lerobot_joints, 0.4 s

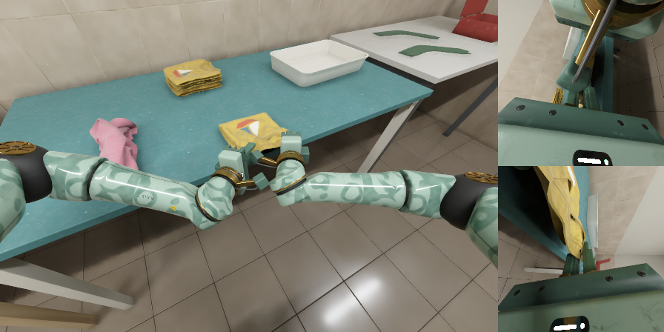R joints 83 28 -95 105 18 -106 36, 665 -120 46, 97 -15 -18, 19 9 98, 8. L joints 94 24 -112 112 2 -82 51, 608 -5 50, 91 -40 -14, -20 -10 -98, 8. Torso joints 169. Base. Head 0 49. Camera 225 0 417, 66 0 -75, 0 -100 0
{"right_j1.pos": 82.7, "right_j2.pos": 27.7, "right_j3.pos": -94.7, "right_j4.pos": 104.8, "right_j5.pos": 18.0, "right_j6.pos": -105.9, "right_j7.pos": 35.7, "right_grip.pos": 7, "left_j1.pos": 94.3, "left_j2.pos": 24.3, "left_j3.pos": -112.1, "left_j4.pos": 112.1, "left_j5.pos": 2.2, "left_j6.pos": -81.7, "left_j7.pos": 51.4, "left_grip.pos": 7, "t1.pos": 169.3, "forward.pos": 0.0, "left.pos": 0.0, "turn_left.pos": 0.0, "pan.pos": 0.0, "tilt.pos": 48.8}

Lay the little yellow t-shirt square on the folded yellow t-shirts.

{"right_j1.pos": 87.3, "right_j2.pos": 26.6, "right_j3.pos": -90.2, "right_j4.pos": 105.0, "right_j5.pos": 31.5, "right_j6.pos": -106.8, "right_j7.pos": 25.8, "right_grip.pos": 5, "left_j1.pos": 100.2, "left_j2.pos": 26.9, "left_j3.pos": -109.4, "left_j4.pos": 114.7, "left_j5.pos": 12.2, "left_j6.pos": -75.3, "left_j7.pos": 50.5, "left_grip.pos": 5, "t1.pos": 170.5, "forward.pos": -0.1, "left.pos": 0.1, "turn_left.pos": 0.0, "pan.pos": -0.1, "tilt.pos": 48.8}
